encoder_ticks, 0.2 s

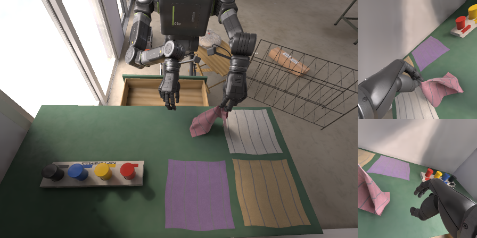R joints 65 10 -42 90 9 -94 67, 645 -61 939, 27 18 -94, 90 -40 19, 36, tips 14 21 124, 23 72 126, 6 72 125, -10 40 66, -21 39 60. L joints 87 8 -34 55 32 -89 18, 709 125 1018, 0 -2 -100, -99 10 0, 0, tips 14 -47 123, 25 -51 125, 6 -57 122, -10 -43 56, -22 -42 51. Torso joints 220. Base. Camera 1115 -92 1529, -55 6 -83, 3 100 6
2788,2157,1567,3075,2147,979,2808,36,14,21,124,23,72,126,6,72,125,-10,40,66,-21,39,60,3038,2142,1657,2671,2417,1040,2251,0,14,-47,123,25,-51,125,6,-57,122,-10,-43,56,-22,-42,51,220,0,0,2048

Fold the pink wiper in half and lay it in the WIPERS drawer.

2745,2144,1554,3125,2059,955,2912,36,15,21,124,23,72,126,6,73,125,-10,40,66,-22,39,59,3037,2142,1657,2671,2417,1040,2251,0,21,-85,98,18,-31,114,5,-43,115,-11,-43,56,-22,-41,51,220,0,0,2048
